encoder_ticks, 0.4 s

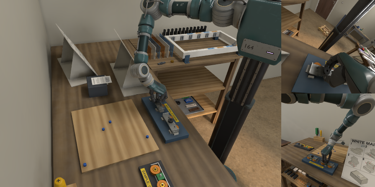R joints 58 82 -108 103 111 -62 -129, 227 -344 61, -1 0 -100, -69 72 1, 17, tips 14 31 123, 24 64 125, 5 62 124, -10 40 59, -21 40 53. Torso joints 883. Base. Camera 967 119 754, -63 -49 -60, -64 77 4
2713,2978,818,3218,3316,1346,579,17,14,31,123,24,64,125,5,62,124,-10,40,59,-21,40,53,883,0,0,2048

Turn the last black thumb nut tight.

2664,3037,828,3219,3450,1489,660,2,18,44,120,23,56,123,6,58,122,-10,41,57,-21,41,51,882,0,0,2048
